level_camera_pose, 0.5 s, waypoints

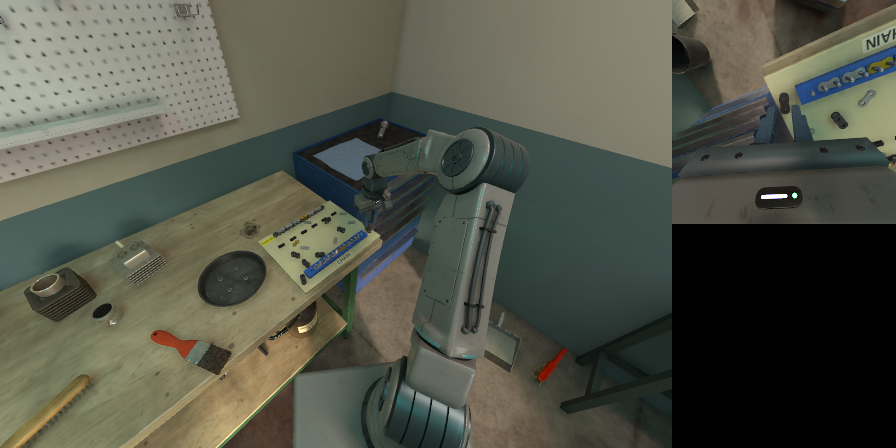R 118 585 616, 0 100 1, -90 0 -43, 20. Base. Camera 643, 0 70 72, 100 0 0
R530646404500600501410500457020 B500500500

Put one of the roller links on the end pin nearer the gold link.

R529653404500600501410500456020
